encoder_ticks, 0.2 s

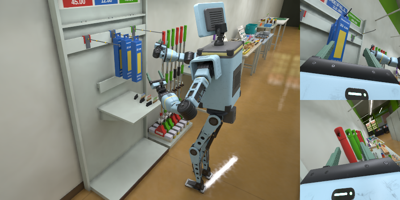R joints 80 0 -51 42 -66 -106 -95, 634 -274 486, 17 -92 35, -94 -25 -21, 60. L joints -8 63 -13 126 -118 -44 -12, 391 297 376, 70 -39 61, -50 -87 1, 92. Torso joints 517. Base. Camera -436 1617 961, 48 -74 -46, -84 -55 0
2962,2043,1469,2524,1295,839,967,60,1961,2766,1903,3487,703,1551,1917,92,517,0,0,2048

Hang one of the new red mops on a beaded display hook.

2972,2038,1465,2493,1297,855,958,60,1962,2766,1903,3487,703,1552,1917,92,516,0,0,2048
